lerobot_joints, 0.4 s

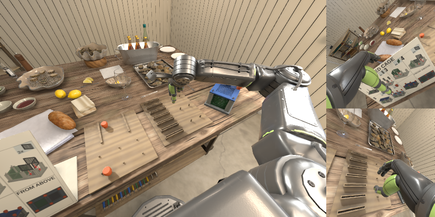R joints 95 59 -86 122 59 -93 82, 470 -259 188, 1 -3 -100, 93 -37 2, 38, tips 15 20 124, 24 73 125, 7 73 126, -10 41 66, -21 40 59. L joints 113 93 -72 118 -87 93 -154, 353 413 324, 1 -1 -100, -100 0 -1, 96, tips 15 12 123, 21 -106 124, 4 -106 125, -13 -107 122, -28 -104 102. Torso joints 335. Base. Camera 94 -33 546, 64 -30 -71, -42 -91 0
{"right_j1.pos": 95.2, "right_j2.pos": 59.3, "right_j3.pos": -85.9, "right_j4.pos": 122.5, "right_j5.pos": 58.9, "right_j6.pos": -92.7, "right_j7.pos": 81.8, "right_grip.pos": 40, "right_thumb_x.pos": 14.8, "right_thumb_y.pos": 20.1, "right_thumb_z.pos": 124.0, "right_index_x.pos": 24.1, "right_index_y.pos": 73.2, "right_index_z.pos": 125.0, "right_middle_x.pos": 6.9, "right_middle_y.pos": 73.3, "right_middle_z.pos": 125.5, "right_ring_x.pos": -9.6, "right_ring_y.pos": 40.6, "right_ring_z.pos": 65.8, "right_little_x.pos": -21.1, "right_little_y.pos": 39.5, "right_little_z.pos": 59.1, "left_j1.pos": 113.4, "left_j2.pos": 92.7, "left_j3.pos": -72.0, "left_j4.pos": 118.1, "left_j5.pos": -87.2, "left_j6.pos": 93.1, "left_j7.pos": -154.3, "left_grip.pos": 100, "left_thumb_x.pos": 15.0, "left_thumb_y.pos": 12.0, "left_thumb_z.pos": 123.1, "left_index_x.pos": 21.1, "left_index_y.pos": -105.7, "left_index_z.pos": 124.2, "left_middle_x.pos": 4.0, "left_middle_y.pos": -106.2, "left_middle_z.pos": 125.3, "left_ring_x.pos": -12.5, "left_ring_y.pos": -106.9, "left_ring_z.pos": 121.5, "left_little_x.pos": -28.1, "left_little_y.pos": -104.4, "left_little_z.pos": 102.2, "t1.pos": 334.6, "forward.pos": 0.0, "left.pos": 0.0, "turn_left.pos": 0.0}

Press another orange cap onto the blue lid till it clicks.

{"right_j1.pos": 96.5, "right_j2.pos": 47.5, "right_j3.pos": -86.3, "right_j4.pos": 124.9, "right_j5.pos": 60.8, "right_j6.pos": -91.1, "right_j7.pos": 82.7, "right_grip.pos": 40, "right_thumb_x.pos": 14.8, "right_thumb_y.pos": 19.5, "right_thumb_z.pos": 123.9, "right_index_x.pos": 24.7, "right_index_y.pos": 72.8, "right_index_z.pos": 125.0, "right_middle_x.pos": 6.8, "right_middle_y.pos": 74.1, "right_middle_z.pos": 125.1, "right_ring_x.pos": -9.6, "right_ring_y.pos": 40.8, "right_ring_z.pos": 65.6, "right_little_x.pos": -20.9, "right_little_y.pos": 39.5, "right_little_z.pos": 59.3, "left_j1.pos": 113.7, "left_j2.pos": 92.2, "left_j3.pos": -71.7, "left_j4.pos": 117.6, "left_j5.pos": -87.1, "left_j6.pos": 93.8, "left_j7.pos": -154.3, "left_grip.pos": 100, "left_thumb_x.pos": 15.0, "left_thumb_y.pos": 12.0, "left_thumb_z.pos": 123.1, "left_index_x.pos": 21.1, "left_index_y.pos": -105.6, "left_index_z.pos": 124.2, "left_middle_x.pos": 4.0, "left_middle_y.pos": -106.2, "left_middle_z.pos": 125.3, "left_ring_x.pos": -12.6, "left_ring_y.pos": -106.9, "left_ring_z.pos": 121.5, "left_little_x.pos": -28.2, "left_little_y.pos": -104.4, "left_little_z.pos": 102.2, "t1.pos": 330.6, "forward.pos": 0.0, "left.pos": -0.2, "turn_left.pos": 0.0}
